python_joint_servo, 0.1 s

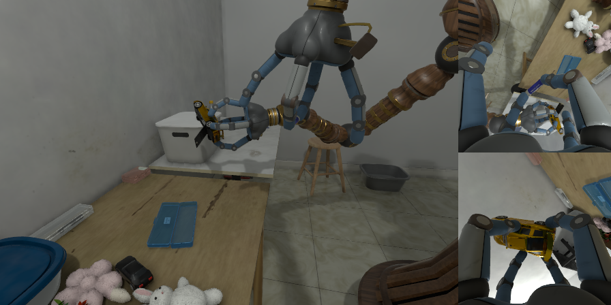R joints 51 42 -83 120 -4 -48 -40, 815 -64 251, 94 32 -12, -32 95 8, 76, tips 0 -52 175, 51 -9 177, -10 43 174, -44 6 176. L joints 55 90 -66 128 96 -97 -34, 565 177 338, 19 -15 -97, 31 95 -8, 44, tips 0 31 178, 115 0 177, 1 -33 178, -116 0 177. Torso joints 137. Camera 579 644 433, 24 -91 -35, -97 -25 -4
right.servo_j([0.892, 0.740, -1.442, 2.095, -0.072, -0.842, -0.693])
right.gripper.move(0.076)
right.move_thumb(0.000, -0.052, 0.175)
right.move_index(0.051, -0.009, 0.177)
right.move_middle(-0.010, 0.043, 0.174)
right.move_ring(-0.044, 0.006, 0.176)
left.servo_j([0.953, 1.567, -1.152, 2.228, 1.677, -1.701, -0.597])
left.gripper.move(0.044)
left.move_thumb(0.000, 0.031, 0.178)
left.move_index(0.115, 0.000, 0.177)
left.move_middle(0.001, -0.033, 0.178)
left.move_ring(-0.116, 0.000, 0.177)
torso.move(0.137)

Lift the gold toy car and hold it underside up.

right.servo_j([1.003, 0.569, -1.466, 2.107, -0.223, -0.543, -0.648])
right.gripper.move(0.061)
right.move_thumb(0.000, -0.026, 0.165)
right.move_index(0.001, 0.020, 0.147)
right.move_middle(0.021, 0.002, 0.149)
right.move_ring(-0.005, -0.022, 0.152)
left.servo_j([0.906, 1.623, -1.063, 2.182, 1.751, -1.715, -0.665])
left.gripper.move(0.029)
left.move_thumb(0.000, 0.020, 0.173)
left.move_middle(0.000, -0.017, 0.171)
